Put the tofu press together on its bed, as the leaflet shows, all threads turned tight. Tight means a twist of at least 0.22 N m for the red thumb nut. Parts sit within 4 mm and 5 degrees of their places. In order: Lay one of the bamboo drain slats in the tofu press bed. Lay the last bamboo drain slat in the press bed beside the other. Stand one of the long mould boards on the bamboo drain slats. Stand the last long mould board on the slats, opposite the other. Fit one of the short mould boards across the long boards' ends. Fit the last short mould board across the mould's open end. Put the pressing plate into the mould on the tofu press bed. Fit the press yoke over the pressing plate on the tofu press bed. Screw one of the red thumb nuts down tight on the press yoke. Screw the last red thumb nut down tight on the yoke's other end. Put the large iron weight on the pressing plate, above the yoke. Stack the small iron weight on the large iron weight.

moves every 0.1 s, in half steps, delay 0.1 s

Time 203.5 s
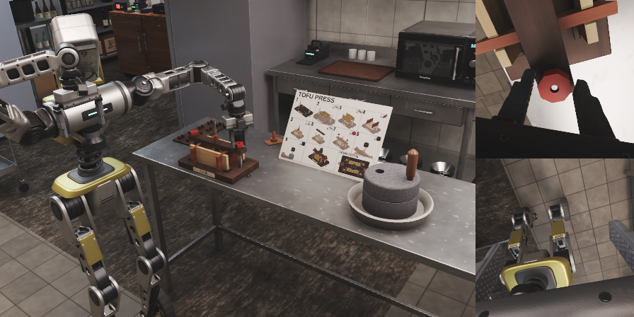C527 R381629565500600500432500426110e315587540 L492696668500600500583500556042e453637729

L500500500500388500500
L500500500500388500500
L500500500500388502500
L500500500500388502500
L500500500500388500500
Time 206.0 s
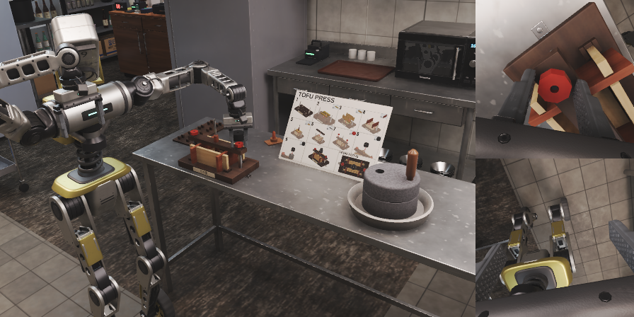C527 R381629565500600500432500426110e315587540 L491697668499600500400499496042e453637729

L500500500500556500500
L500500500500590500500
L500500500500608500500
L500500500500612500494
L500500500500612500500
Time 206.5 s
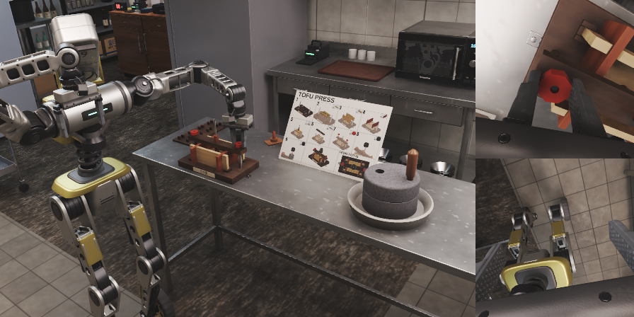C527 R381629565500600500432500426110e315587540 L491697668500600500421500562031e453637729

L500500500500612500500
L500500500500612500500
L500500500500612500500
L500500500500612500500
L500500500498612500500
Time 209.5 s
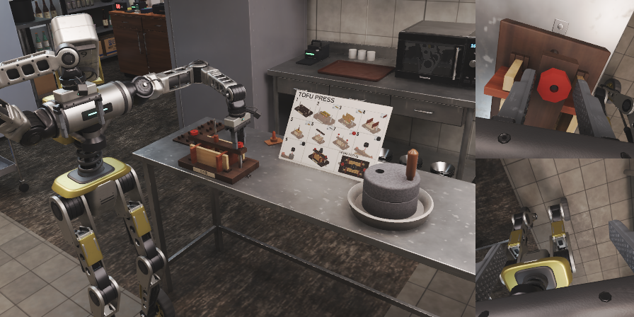C527 R381629565500600500432500426110e315587540 L491697668500600500467499406042e453637729

L500500500500390500500
L500500500500388500500
L500500502500388500500
L500500500500388500500
L500500500500388502500
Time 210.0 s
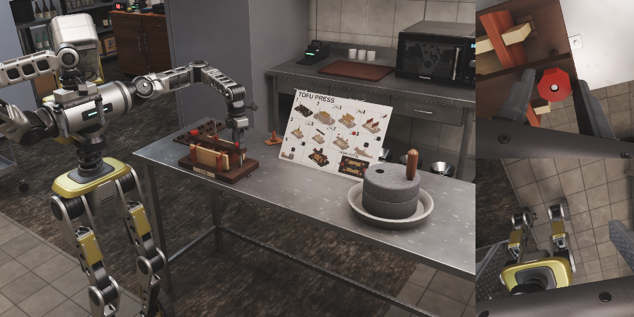C527 R381629565500600500432500426110e315587540 L491697668500600500556500417042e453636729

L500500500500388502500
L500500500500388500500
L500500500500388500500
L500500500500388500500
L500500500500388500500
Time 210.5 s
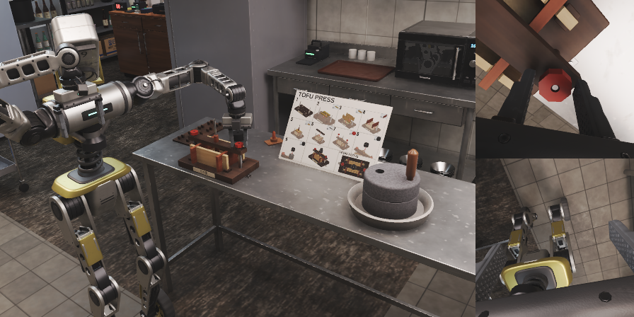C527 R381629565500600500432500426110e315587540 L491697668500600500600500508042e453636729

L500500500500390500500
L500500500500388500500
L500500500500388500500
L500500500500388500500
L500500500500388500500
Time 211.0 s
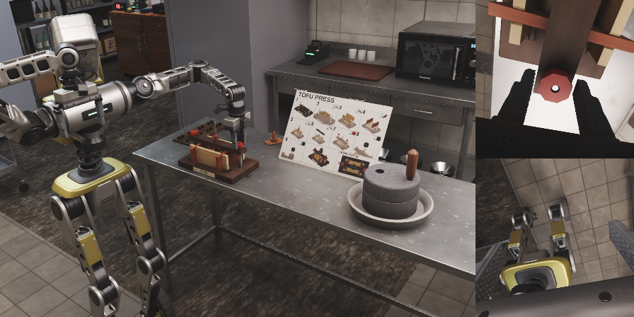C527 R381629565500600500432500426110e315587540 L491697668500600500544500590042e453636729

L500500500500388500500
L500500500500388502500
L500500500500388502500
L500500500502390500500
L500500500502390500500
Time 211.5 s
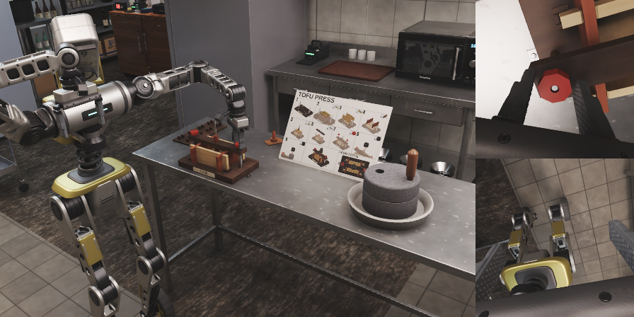C527 R381629565500600500432500426110e315587540 L491697668500600500444500583042e453637729

L500500500500388500500
L500500500500388500500
L500500500500396500500
L500500500500434502500
hold
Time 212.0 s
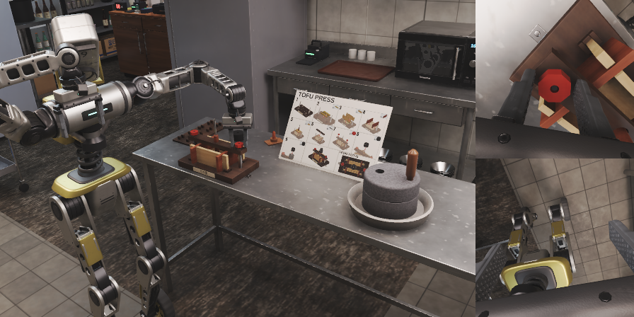C527 R381629565500600500432500426110e315587540 L491697668500600500400500499042e453637729

L500500500500496500500
hold
hold
L500500500500508500485
L500500500500520500500
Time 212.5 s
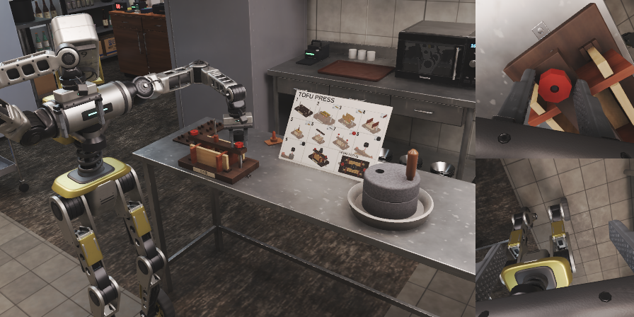C527 R381629565500600500432500426110e315587540 L491697668500600500400500495042e453637729

L500500500500556500500
L500500500500592500500
L500500500500608500500
L500500500500612500493
L500500500500612500504
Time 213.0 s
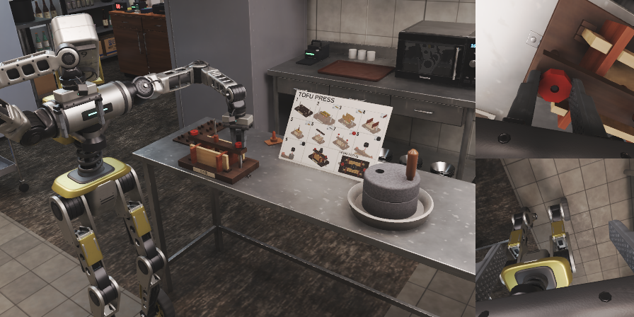C527 R381629565500600500432500426110e315587540 L491697668500600500421499561031e453637729

L500500500498612500500
L500500500498612500500
L500500500500612500500
L500500500500612500500
L500500500498612500500
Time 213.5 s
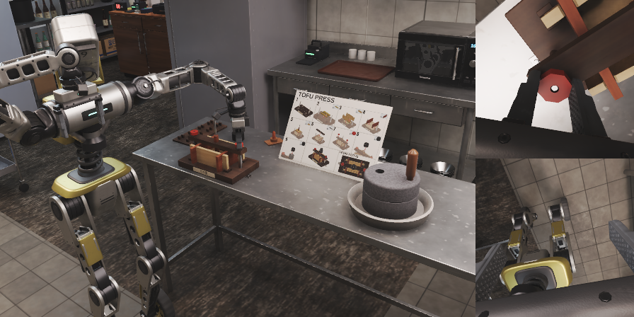C527 R381629565500600500432500426110e315587540 L491697668500600500513500599031e453637729

L500500500498612500500
L500500500500612500500
L500500498500612500500
L500500498498612500500
L500500498498612500500
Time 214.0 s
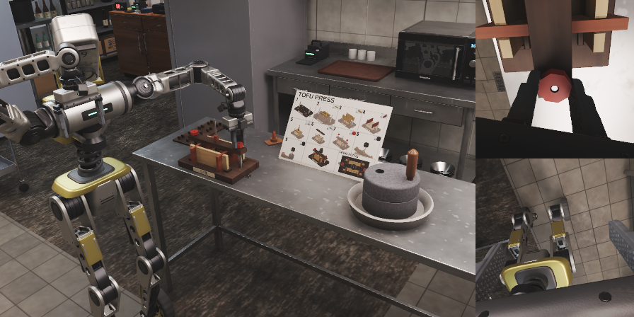C527 R381629565500600500432500426110e315587540 L491697668500600500592500538031e453637729

L500500498500612500500
L500500498500612500500
L500500498498612500500
L500500498498612500500
L500498498498612500500
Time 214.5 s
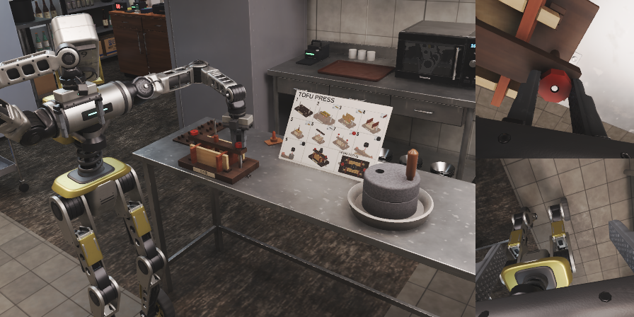C527 R381629565500600500432500426110e315587540 L492697668500600500579500439031e453637729

L498498500498612500500
L498498500498612500500
L498498500500612500500
L498498500500612500500
L498498500500612500500
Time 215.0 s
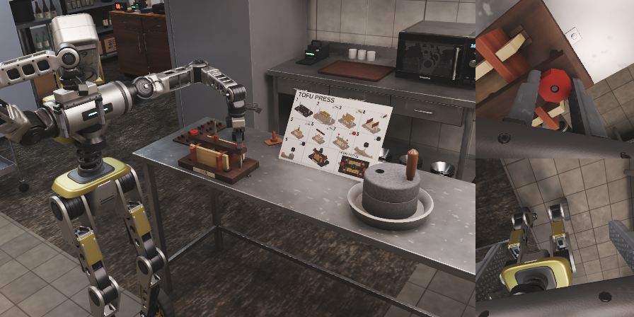C527 R382629565500600500432499426110e315587540 L492697668500600500487500401031e453637729

L498498500500604500500
L498498500498566500500
hold
L500498500500504500500
hold
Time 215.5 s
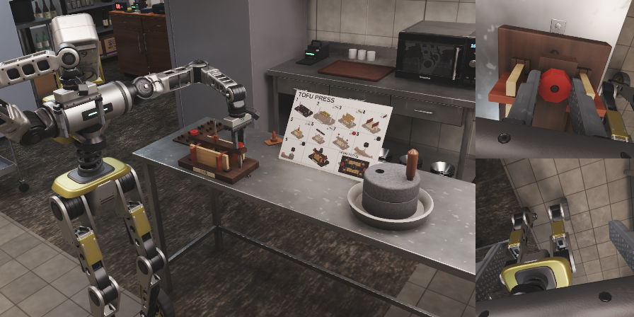C527 R382629565500600500432500426110e315587540 L492697668500600499433499426031e453636729

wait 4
L500496500
hold
hold
L500496500500492500511
L500496500500480500500
L500496500500444500500
